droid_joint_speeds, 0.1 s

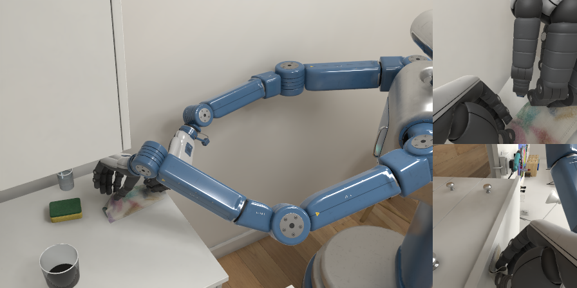R joints 83 -6 -84 50 112 -33 -103, 900 378 31, 69 43 -58, -53 85 0, 6, tips 21 54 175, 31 80 179, 6 82 178, -18 84 173, -40 87 156. L joints 66 36 -30 58 63 -71 -52, 997 463 40, 31 19 -93, -66 75 -7, 6, tips 22 -55 176, 29 -81 178, 6 -83 178, -17 -81 173, -41 -87 156. Torso joints 226. Camera 465 1552 1206, 15 -77 -62, -97 -23 5

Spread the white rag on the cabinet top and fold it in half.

[0.00, 0.00, 0.00, 0.00, 0.00, 0.00, 0.00, 0.75, 0.000, 0.000, 0.000, -0.004, 0.011, -0.005, -0.002, 0.033, 0.007, -0.004, 0.022, 0.000, 0.002, 0.026, -0.002, 0.00, 0.00, 0.00, 0.00, 0.00, 0.00, 0.00, 0.75, 0.000, 0.000, 0.000, -0.001, 0.011, -0.012, -0.002, -0.028, -0.002, 0.000, 0.000, 0.000, 0.000, 0.000, 0.000, 0.000]
